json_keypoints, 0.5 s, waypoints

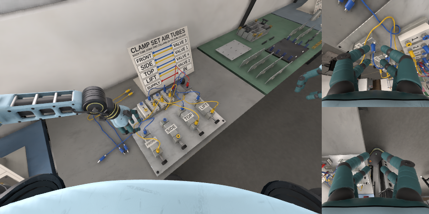R 444 -545 287, -8 12 -99, -83 -56 0, 25, tips 19 -20 131, 19 21 131, -19 20 131, -19 -21 131. L 351 123 141, 5 -40 -92, 100 2 4, 22, tips 19 19 131, 19 -19 131, -19 -19 131, -19 19 131. Base. Head 2 57. Camera 123 1 656, 54 1 -84, 3 -100 0
{"right": {"points": [453.5, -559.7, 405.4, 462.2, -532.6, 286.7, 425.1, -557.9, 286.7], "thumb": [18.6, -20.3, 131.2], "index": [18.6, 20.8, 131.2], "middle": [-18.6, 20.4, 131.1], "ring": [-18.6, -20.7, 131.1]}, "left": {"points": [345.5, 171.0, 250.6, 372.3, 123.9, 141.4, 330.4, 122.9, 139.7], "thumb": [18.6, 19.1, 130.9], "index": [18.6, -19.0, 131.1], "middle": [-18.6, -19.1, 131.2], "ring": [-18.6, 19.1, 131.1]}, "base": [0.0, 0.0, 0.000], "head": [0.027, 1.002]}

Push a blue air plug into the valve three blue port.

{"right": {"points": [454.2, -559.9, 404.9, 462.7, -533.0, 286.1, 425.9, -558.2, 286.2], "ring": [-18.6, -20.4, 131.1]}, "left": {"points": [342.5, 163.5, 305.3, 365.5, 175.0, 186.0, 322.2, 163.1, 184.9], "thumb": [18.6, 21.0, 130.9], "index": [18.6, -20.2, 131.1], "middle": [-18.6, -20.2, 131.2], "ring": [-18.6, 20.3, 131.1]}, "base": [-0.4, -0.3, 0.000], "head": [0.032, 1.003]}
